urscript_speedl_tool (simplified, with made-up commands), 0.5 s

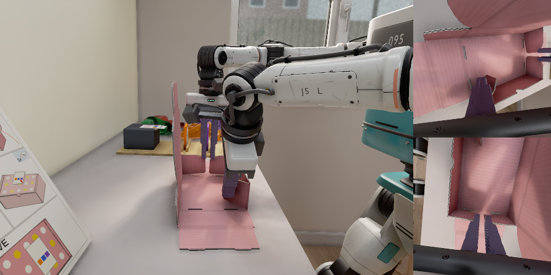R 11 213 754, -1 100 0, -100 -1 -6, 12. L 54 237 562, -3 86 50, -5 -50 86, 0. Camera 277, 1 21 98, 100 -3 0

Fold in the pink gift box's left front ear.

right: speedl(in_tool([0.000, 0.000, 0.000, 0.00, 0.00, 0.00]), a=5)
right: rq_move(226)
left: speedl(in_tool([-0.041, 0.036, 0.020, 0.01, 0.00, 0.00]), a=5)
left: rq_move(255)
